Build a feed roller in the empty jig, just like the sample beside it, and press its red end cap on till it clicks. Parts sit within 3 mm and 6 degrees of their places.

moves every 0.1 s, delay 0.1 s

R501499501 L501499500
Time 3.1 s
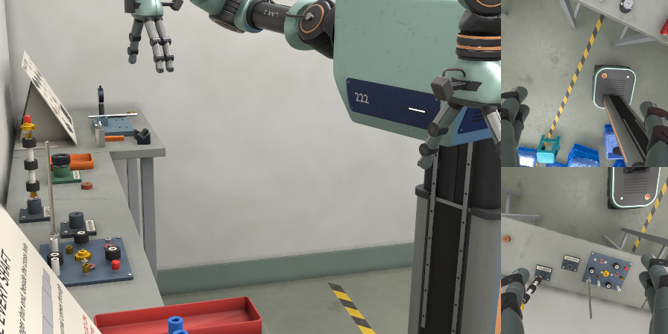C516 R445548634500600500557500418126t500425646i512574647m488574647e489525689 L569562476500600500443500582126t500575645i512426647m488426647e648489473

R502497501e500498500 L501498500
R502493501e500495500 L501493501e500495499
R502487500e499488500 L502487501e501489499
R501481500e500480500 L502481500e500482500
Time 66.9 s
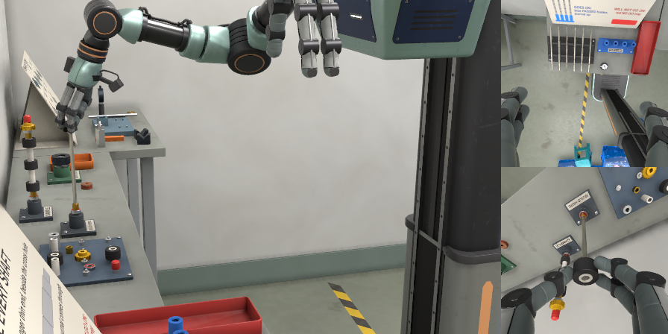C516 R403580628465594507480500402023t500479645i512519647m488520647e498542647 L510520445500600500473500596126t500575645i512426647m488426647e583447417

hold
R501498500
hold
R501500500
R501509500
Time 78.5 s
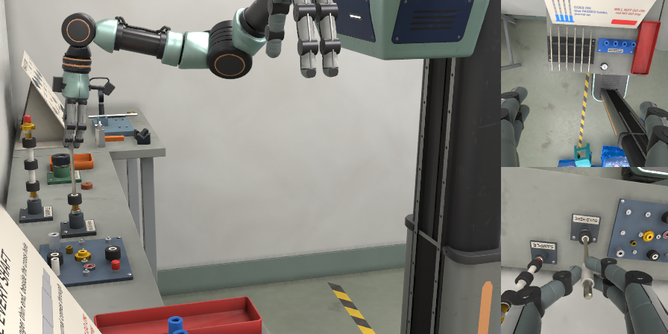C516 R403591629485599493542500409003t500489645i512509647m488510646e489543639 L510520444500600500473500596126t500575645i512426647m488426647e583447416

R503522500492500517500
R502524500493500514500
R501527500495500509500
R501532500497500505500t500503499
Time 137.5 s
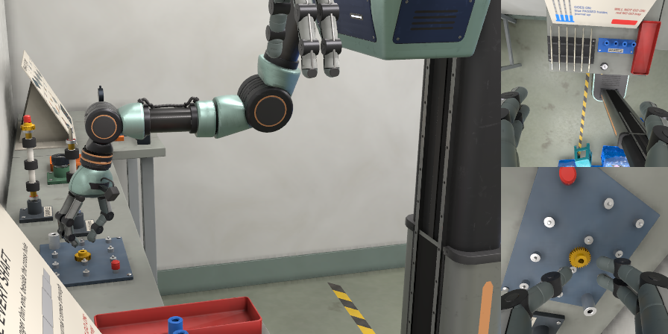C516 R416628585478598497432483429030t500476645i512523646m488523647e506565604 L510520444500600500473500596126t500575645i512426647m488426647e583447417

hold
hold
R501499500500503501500
R502499500500507501500
R502499499501511501500
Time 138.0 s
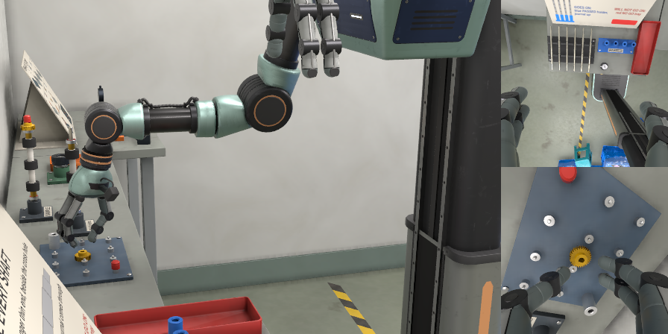C516 R416628585478597498431482430032t500475645i512524647m488524647e506565604 L510520444500600500473500596126t500575645i512426647m488426647e583447417

R502499498501514502500
R502499498502515502500
R503499498502516502500
R502499498502517502500
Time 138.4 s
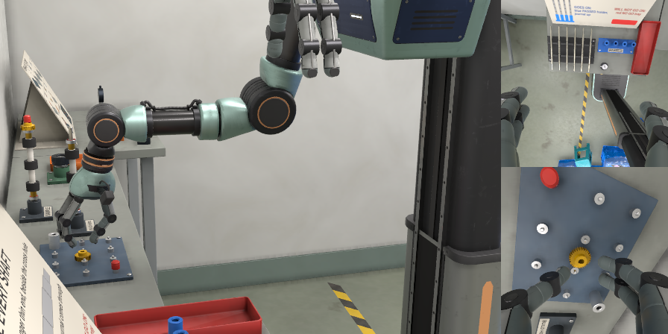C516 R416628584476597504420482443032t500475645i512524647m488524647e508566601 L510520444500600500473500596126t500575645i512426647m488426647e583447417

R502499498501517502500
R502499498501516502500
R502499498502514502500
R502499499502511501500
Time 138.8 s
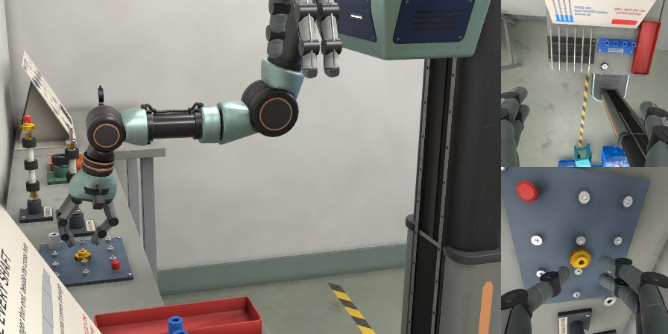C516 R417628584475596512409481463032t500475645i512524647m488524647e508566597 L510520444500600500473500596126t500575645i512426647m488426647e583447417

R502499500501508501500
hold
hold
hold
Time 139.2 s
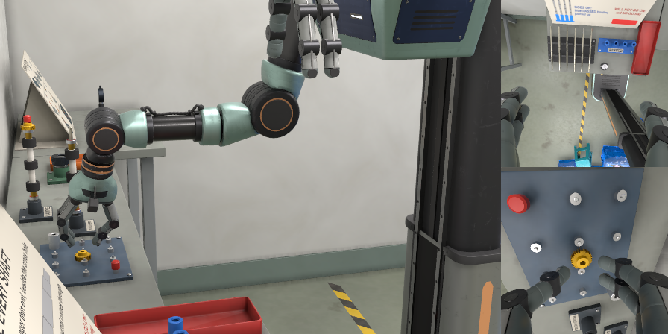C516 R417628583475595516406480474032t500475645i512524647m488524647e508566594 L510520444500600500473500596126t500575645i512426647m488426647e583447417

R500502501500500496500
R499505501501500492500
R497508502502500489500
R497510502502500488500
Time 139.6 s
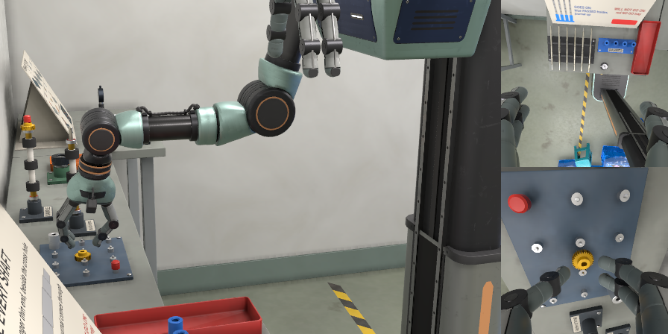C516 R417629583480597517405485474032t500475645i512524647m488524647e505565594 L510520444500600500473500596126t500575645i512426647m488426647e583447417

R498512503501500491500
R500512503500500495500
R501507503
hold
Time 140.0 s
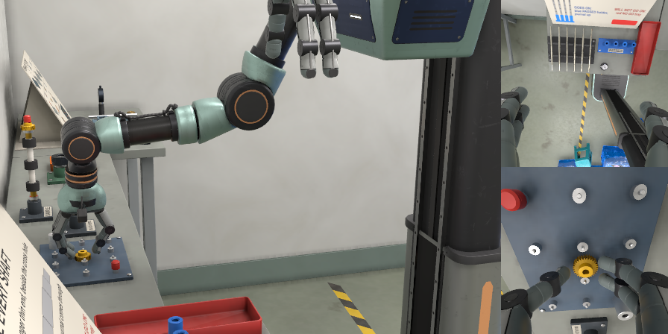C516 R416635584493598519404498474032t500475645i512524647m488524647e497561592 L509520444500600500473500596126t500575645i512426647m488426647e583447416

hold
hold
R501500500
hold
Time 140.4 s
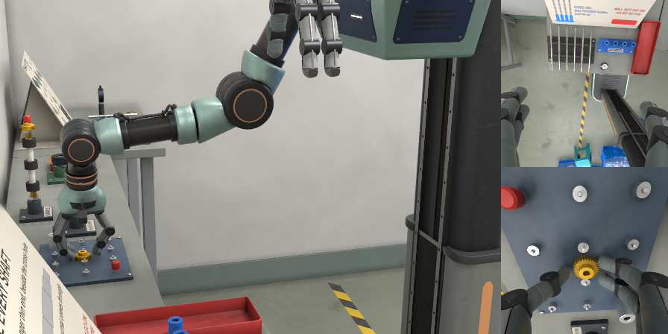C516 R416635584493598518404498474032t500475645i512524647m488524647e496561592 L510520444500600500473500596126t500575645i512426647m488426647e583447416

R501500501
R501500502
Rt500504500i500496500m500495500
R501500501t500505500i500495500
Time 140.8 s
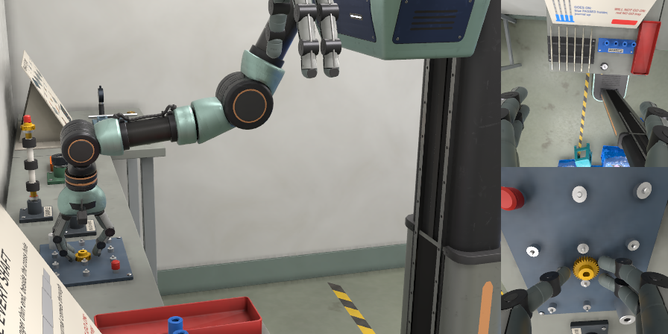C516 R416635584493598518404498474032t500475645i512524647m488524647e496561592 L510520444500600500473500596126t500575645i512426647m488426647e583447416

Rt500505500i500495500m500494500
Rt500505500i500495500m500494500
Rt500501500i500499500m500494500
Rm500497500
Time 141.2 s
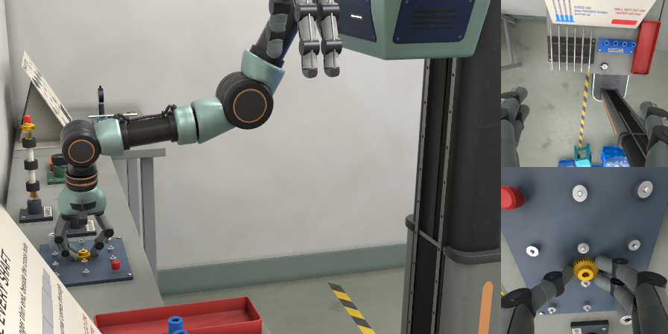C516 R416635585493598518404498474023t500479646i512520647m488519647e496561592 L510520444500600500473500596126t500575645i512426647m488426647e583447416

R501501501t500504499i500497499m500498499
Rt500506498i500496499
R501500501
Ri500496499m500498499
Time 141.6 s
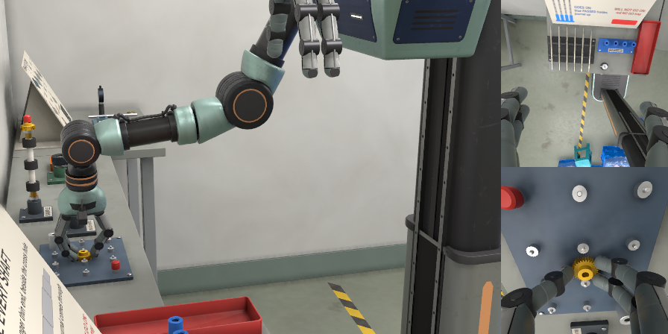C516 R416636584493598518404498474021t500480645i512520647m488517646e496561592 L510520444500600500473500596126t500575645i512426647m488426647e583447416

Rm500497499
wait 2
R501492500
R501482500500501501500
R499472505498506505500
R498467513495511509500m500498500
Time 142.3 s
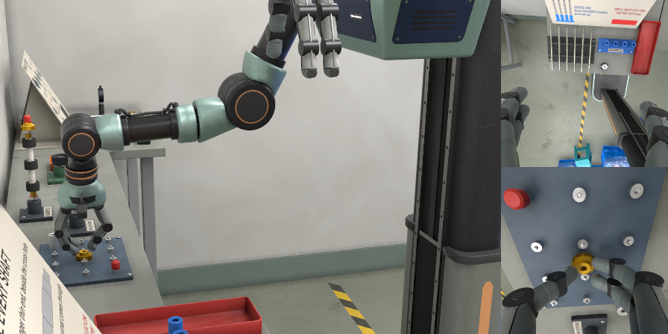C516 R416631584492598518403497475014t500484644i512516646m488515646e497562592 L510520444500600500473500596126t500575645i512426647m488426647e583447417

R497461519493516513500t500500502i500498501m500498501
R498472515495512510500t500502502i500497501m500497501
Rt500503501i500496500m500496500
Rt500505500i500495500m500495500
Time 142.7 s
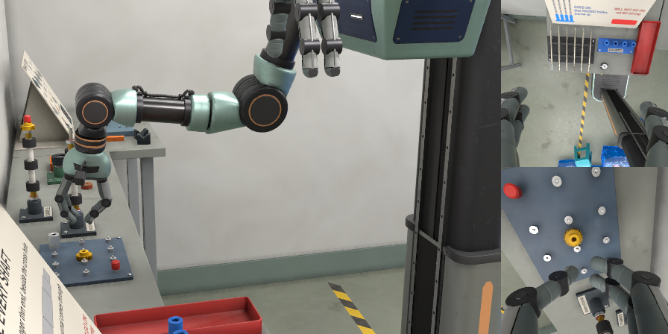C516 R415619590481597514402482492011t500485646i512514647m488513647e503564601 L510520445500600500473500596126t500575645i512426647m488426647e583447416

Rt500506500i500495500m500495500
Rt500505500i500495500m500495500
Rt500505500i500495500m500495500
Rt500504500i500495500
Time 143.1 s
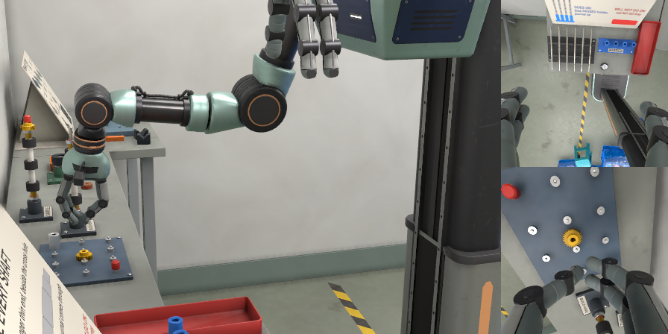C516 R415619589481597514402482492000t500491646i512509647m488507647e503564601 L510520444500600500473500596126t500575645i512426647m488426647e583447417

R501499501500498500500t500501500i500499500m500501500
R501500501501493500500t500494500i500505500m500507500
R501501500503485499500t500486500i500514500m500515500
R501503500505477499500t500483500i500517500m500517500
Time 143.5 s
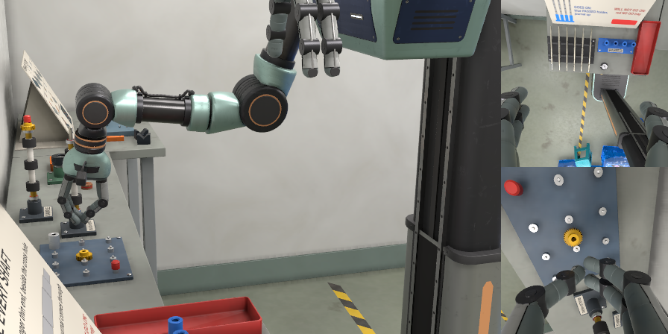C516 R415619590480597514403482485001t500490646i512509647m488509647e503564601 L510520444500600500473500596126t500575645i512426647m488426647e583447416

R501503499506472499500t500487500
R502503499506469499500m500508500
R502502499506468498500
R502503499506467498500
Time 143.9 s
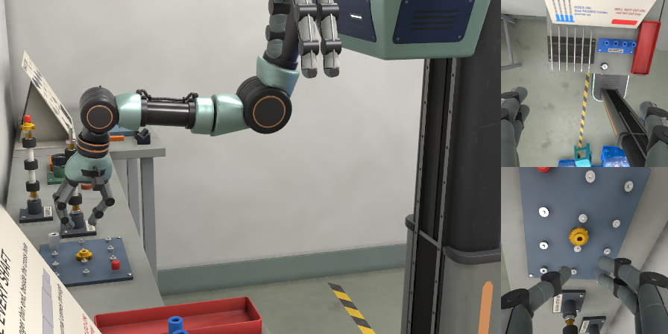C516 R415621589477596513416487447031t500476646i512523647m488523647e505565601 L510520444500600500473500596126t500575645i512426647m488426647e583447417

R501503499506467499500
R501504500507467499500
R501503500507467499500
R501503499506468498500
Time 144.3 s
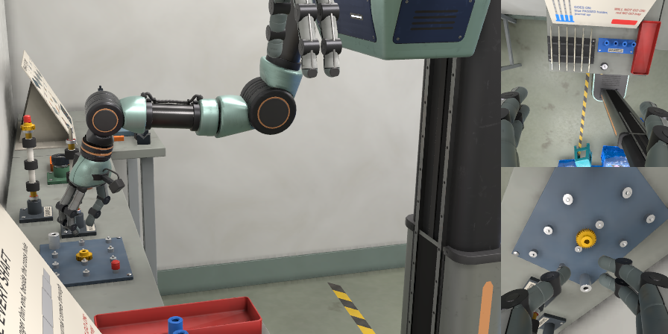C516 R415622588474596510450496414032t500475646i512524647m488525647e508565602 L510520444500600500473500596126t500575645i512426647m488426647e583447417

R501503499506468498500
R501503500507467498500
R502503500506468498500
R502503499506467499500
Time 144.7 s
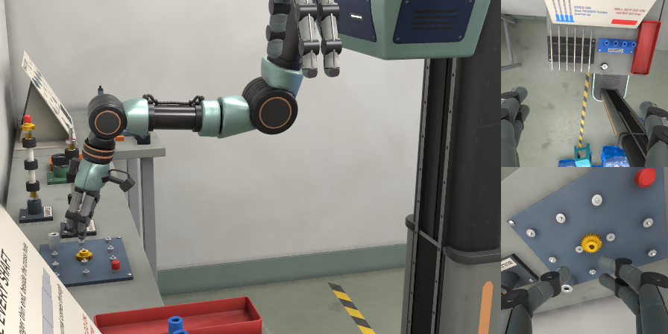C516 R415624588473596507494505400032t500475646i512524647m488525647e508566603 L510520444500600500473500596126t500575645i512426647m488426647e583447417

R501503499506467499500
R501503499507468499500
R501503499507467498500
R501503499506468498500
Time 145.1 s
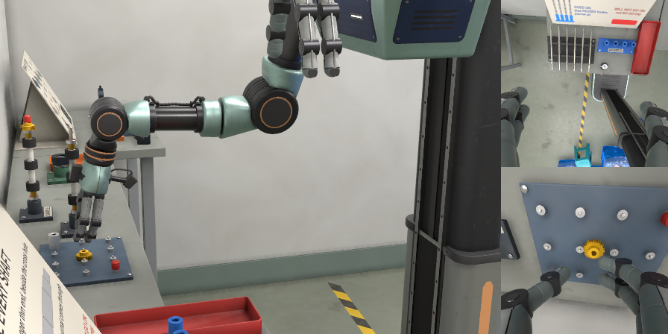C516 R415626587472596503539514409032t500475646i512524647m488525647e509566604 L510520444500600500473500596126t500575645i512426647m488426647e583447417

R500503499506468499500
R501503499506467499500
R501503500506467498500
R501502500507468498500
